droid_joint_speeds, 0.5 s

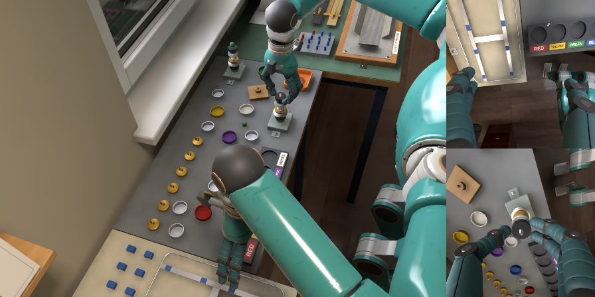R joints 128 43 -70 98 101 -97 -85, 473 8 116, 0 0 -100, -98 17 0, 28, tips 0 -23 146, 12 21 146, -12 22 147. L joints -51 92 103 115 111 -104 115, 331 459 176, 0 0 -100, 0 -100 0, 126, tips 0 75 145, 12 -74 147, -12 -74 147. Torso joints 305. Base. Camera 154 717 834, 39 -51 -77, -86 -50 -11

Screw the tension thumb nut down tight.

[-0.08, -0.04, 0.11, -0.01, -0.07, -0.09, -2.05, 0.78, 0.000, 0.000, 0.000, 0.000, 0.000, 0.000, 0.000, 0.000, 0.000, 0.00, 0.00, 0.00, 0.00, 0.00, 0.00, 0.00, 0.00, 0.000, 0.000, 0.000, 0.000, 0.000, 0.000, 0.000, 0.000, 0.000, 0.000, 0.000, 0.000, 0.000]
